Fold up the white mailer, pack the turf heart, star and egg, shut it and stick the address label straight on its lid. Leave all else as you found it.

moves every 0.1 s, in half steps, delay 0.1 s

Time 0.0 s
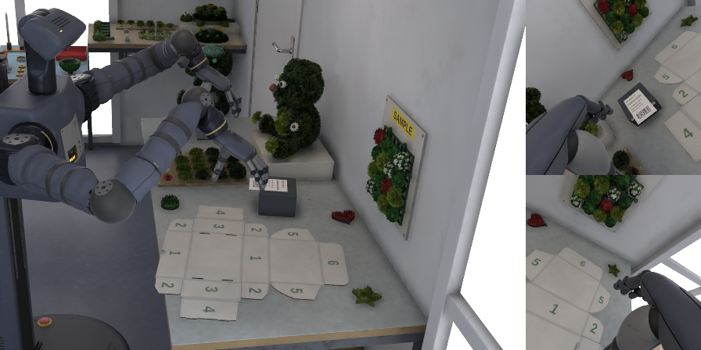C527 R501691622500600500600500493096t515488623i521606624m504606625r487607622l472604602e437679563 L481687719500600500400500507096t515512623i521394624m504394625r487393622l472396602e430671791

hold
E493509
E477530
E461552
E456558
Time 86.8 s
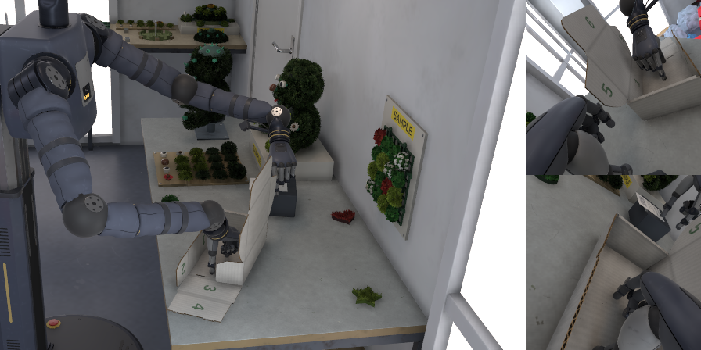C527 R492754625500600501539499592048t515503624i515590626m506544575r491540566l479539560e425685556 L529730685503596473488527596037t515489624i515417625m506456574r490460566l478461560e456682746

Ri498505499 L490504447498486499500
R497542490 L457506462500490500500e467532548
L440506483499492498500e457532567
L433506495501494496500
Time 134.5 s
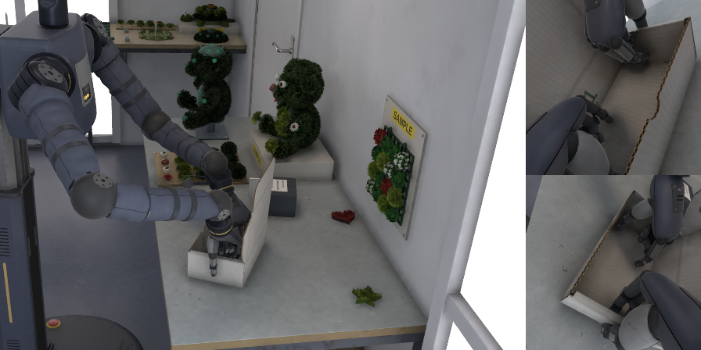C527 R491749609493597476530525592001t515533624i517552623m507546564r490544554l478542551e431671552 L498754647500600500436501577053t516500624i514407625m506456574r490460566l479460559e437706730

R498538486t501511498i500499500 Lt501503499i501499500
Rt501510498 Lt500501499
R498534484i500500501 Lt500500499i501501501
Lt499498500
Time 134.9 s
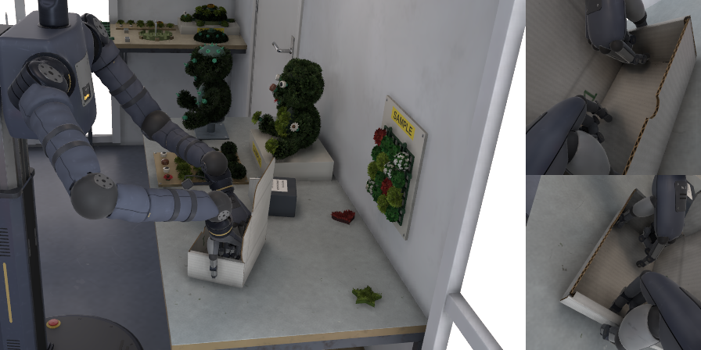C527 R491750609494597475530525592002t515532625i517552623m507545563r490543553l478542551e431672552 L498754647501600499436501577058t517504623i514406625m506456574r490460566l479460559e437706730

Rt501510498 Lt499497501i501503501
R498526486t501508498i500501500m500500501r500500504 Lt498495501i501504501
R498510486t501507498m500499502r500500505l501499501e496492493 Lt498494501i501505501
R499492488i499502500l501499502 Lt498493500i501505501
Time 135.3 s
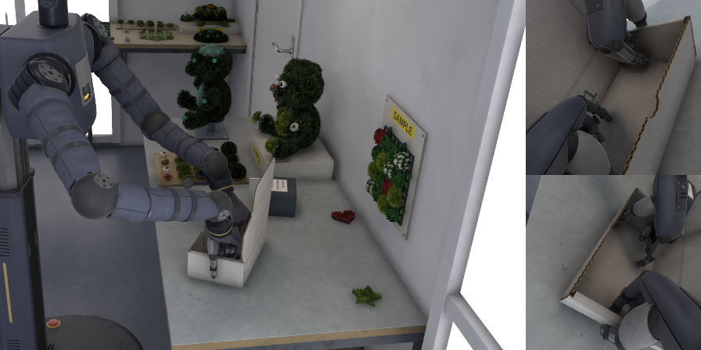C527 R491750609494597475530526592003t515532625i517554624m507545563r490543553l478542551e431672552 L498754647501600499436501577057t517503624i515405625m506456574r490460566l479460559e437707730

R499476490t501505499m500499502r500499505l501499502 Lt498491500i501506501
R502468493508502500500t500503499m500498501l501499502 Lt498489500i501506501
R504478493517502496500r500499502 Lt497488500i501507501
R504496493527502493500m500499501r500499502l501500501 Lt497487500
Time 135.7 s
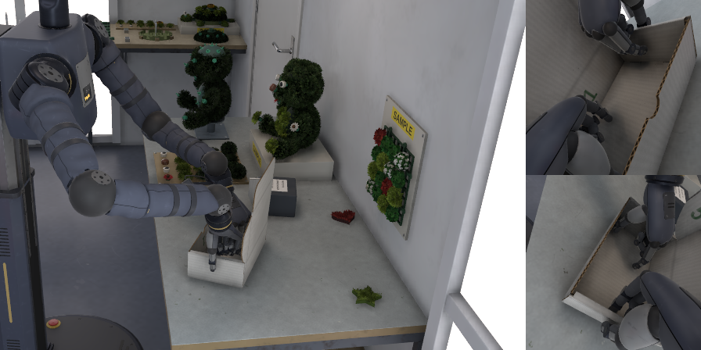C527 R490744608493597478530523592001t515535624i516558625m507544566r490542558l478540553e430669550 L498754647501600499436501577057t517503624i514406625m506456574r490460566l479460559e437707731

R504504493529500492500m500500501l500500501 Lt497486500i501509501
R506506492529500492500 Li502509501
R506506492529500492500t500502500i500498500m500500501r500500501l500500501 Lt498488500i502509501
R504506493529500491500 Lt498488500i502510501
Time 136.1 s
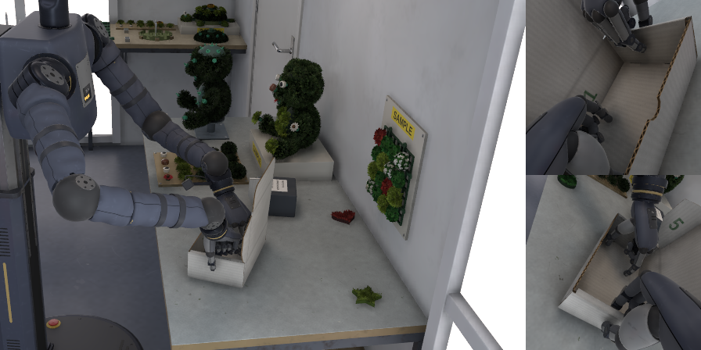C527 R490744607499600499532501595001t515535623i516558625m507544567r490541560l478540554e424669546 L498754647500600500436500577052t515498624i515407625m506456574r490460566l479460559e437707730

R505506495529500491500m500500501 Li502510502
R507510494523500494500i500497499 Li502510502
R507518496514500496500 Lt500491501i502510502
R506524498 Lt501491501i502510501
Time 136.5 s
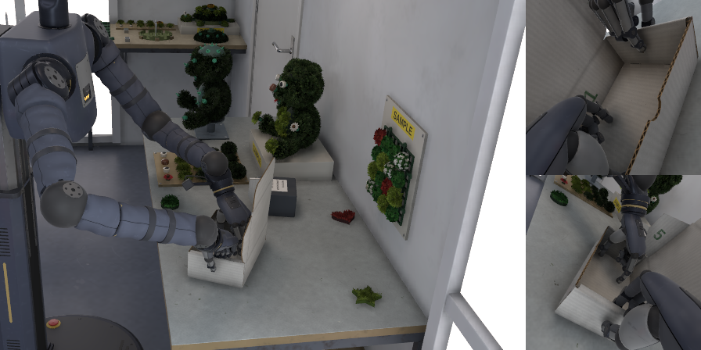C527 R490745607505598517531482593001t515535624i516558625m507544568r490541561l478540555e418673545 L498754647501600499436501577049t514496624i515408625m506456574r490460566l479460559e437707730

R505530497r500500501 Li502511501
R505534497 Lt502492501
R505542495 Li502512501
R502546493
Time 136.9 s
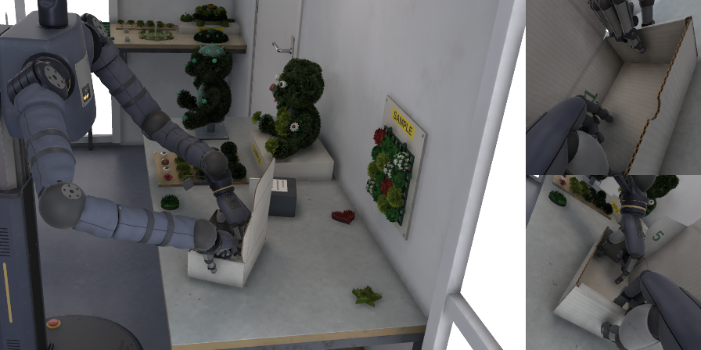C527 R490745608508598519530480593002t515534624i516557625m507545565r490541561l478540555e417674545 L498754647501600500436500576048t514495624i515407625m506456574r490460566l479460559e437706730

Ri500499500 Lt503493501i502513501
R502544493 Lt504494501i502514500
Lt504495501
hold
Lt505496501i501512501
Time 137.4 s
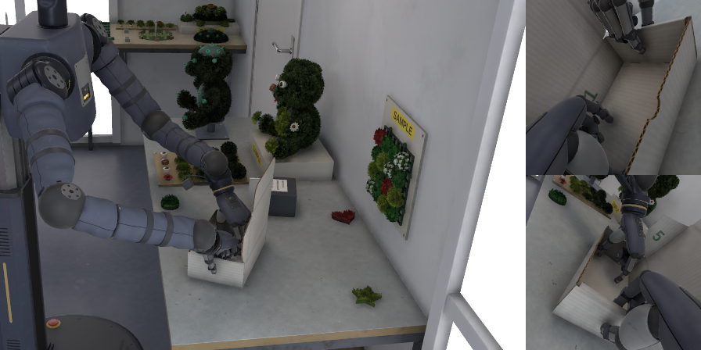C527 R490746608508598518530480593003t515533624i516556625m507546563r490541561l478540555e417674545 L498754647500600500436500577046t514494624i516410625m506456574r490460566l479460559e437706730

R502548493m500498506l501500501
R502552493i500501500
R502556493t500504499m500498507 Lt504497501
R502558493r500499501 Li500511501
Rm499498508 Lt504499501
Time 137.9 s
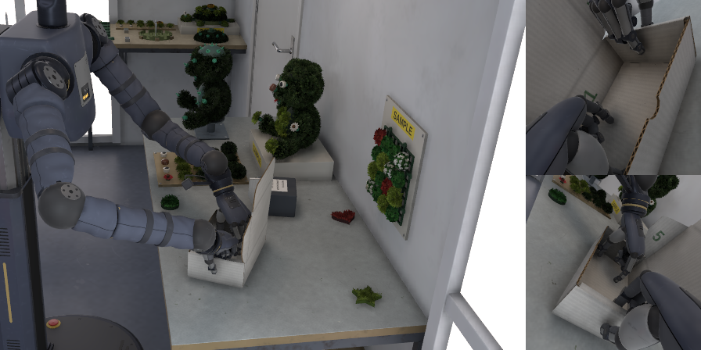C527 R490746608509598519530480593004t515532625i516556625m507546563r490541562l479540556e417675546 L498753647501600500436500577045t514494625i516410626m506456574r490460566l479460559e437706730

Rl500499501
Lt505500500i501510500
hold
Lt505501500
R513510495501500502500 L511508495501500502500t505501500i501509500
hold
Rm500499505 L510510497t500502500
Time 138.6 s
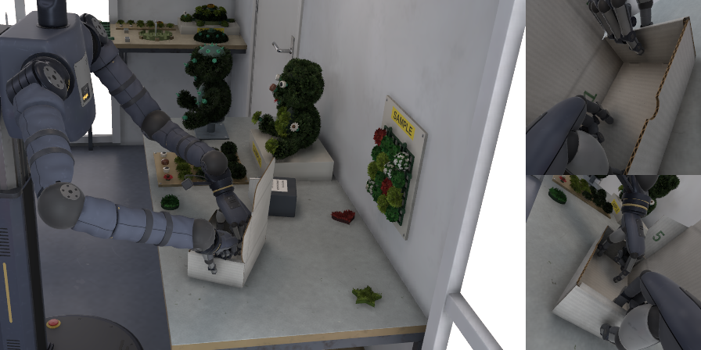C527 R491745608510598518530480593003t515533624i516557625m506545566r490540563l479539557e417674545 L498753647500600500436500577045t516495625i515412625m506456574r490460566l479460559e437706730

Lt498502500i500500501
Lt497502500i499497501
Li499497501
R495536503500498506500 L498524509505500503500i499496500
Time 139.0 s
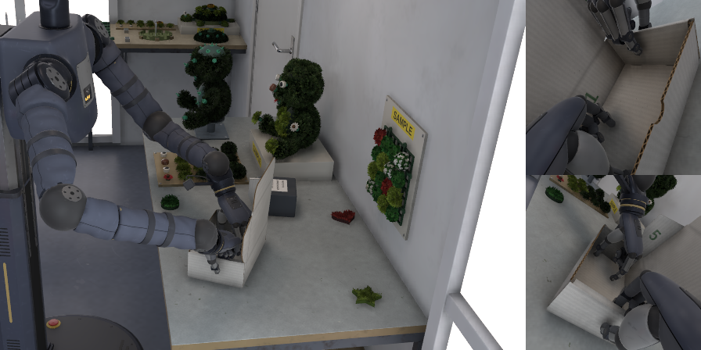C527 R492745607510598519530479593002t515533624i516557625m506544568r490540563l479539557e417674545 L499753646501600499436501577045t516496625i516417626m506456574r490460566l479460559e437706730

R488560503499498511500 L492544517507498504500i499494500
R484568502497498513500 L490550519508498506500i499493499
Rr500500501 L496552516i499495499
Lt501506500
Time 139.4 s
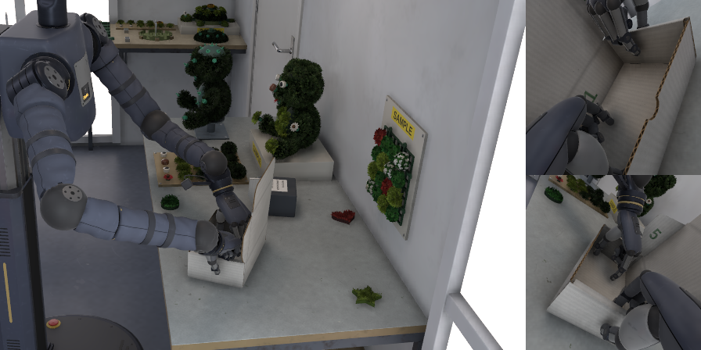C527 R492746608509598519531479593004t515532624i516557625m506546563r490540563l479539557e418675546 L497753647501600500436501577044t514492624i515411626m506456574r490460566l479460559e437706730

R511508495501500502500 L512508497501500502500t501507500i499497500
Lt502508500i500497500
R512514499 Lt501503500
R499514502501500502500 Lt500499500
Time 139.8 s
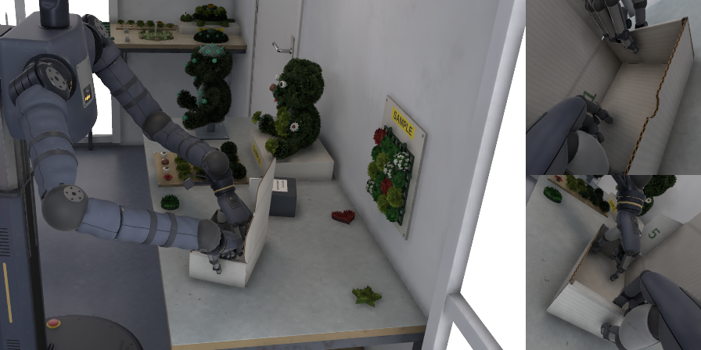C527 R494745607509598519531479593002t515533624i516557625m506544567r490540563l479539557e418675546 L499753647500600500436500577050t515498625i514410625m506456574r490460566l479460559e437707730

hold
R495528503 L499516502
R481554505498498507500 L495536505505500503500
R474568505496496509500 L492546510t500498500i501499500
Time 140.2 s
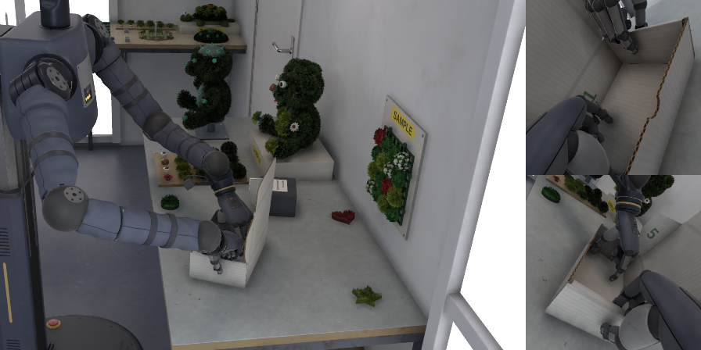C527 R494745607510598520531478592003t515533624i516557625m506544567r490540563l479539557e417675546 L499754647500600499436501577051t515499624i514409625m506456574r490460566l479460559e437707730

R472566505 L492548510
L496548509t501499500i502501500
R509508496500500502500 L509508496500500502500i502503500
Li502503501
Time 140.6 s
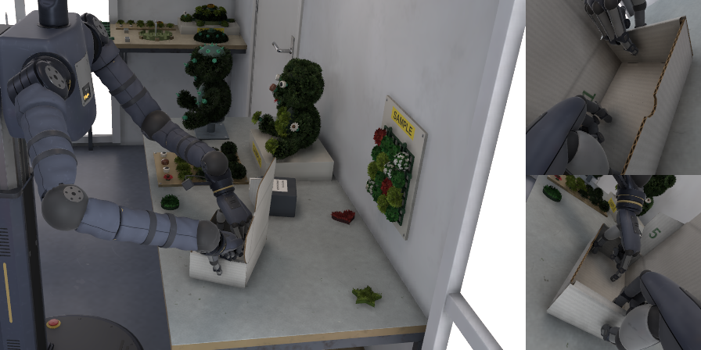C527 R494746608510598519531479593005t513531625i516557625m506546563r490540563l479539557e418676547 L498754647500600500436500577050t514497624i514406625m506456574r490460566l479460559e437706730

Li502504501
Lt500501500
hold
hold
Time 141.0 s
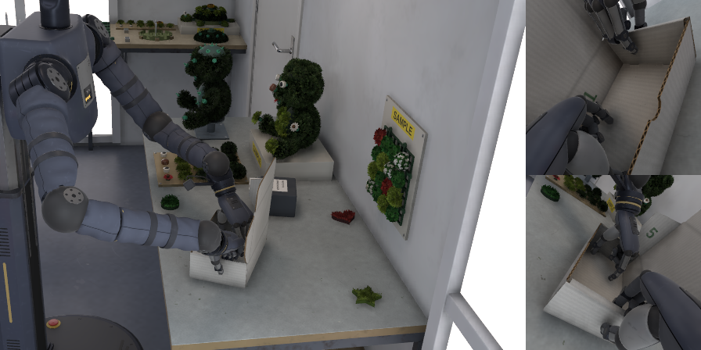C527 R495745607510598519531479592002t515533624i516557625m506544568r490540563l479539557e417676546 L499754646500600500436500577048t515496624i515410625m506456574r490460566l479460559e437707730

R490532503499498504500 L497520503
R474558505498498509500 L490540511505502505500i501499501
R469566506497496511500 L489548513t500501501
R470566506
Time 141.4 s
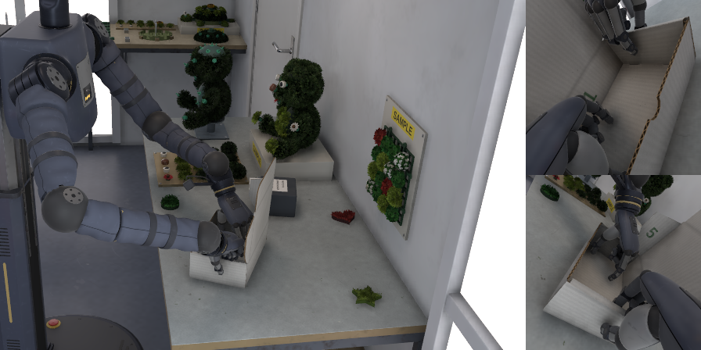C527 R494745607511598520532478592003t514533624i516557625m506545565r490540563l479539557e417676547 L499754647501600500436501577048t515495624i515409625m506456574r490460566l479460559e437706730

Lt500505501
Lt501507500i502503500
Lt501507500i502503500
R509508496500500502500 L509506496500500502500t501508499
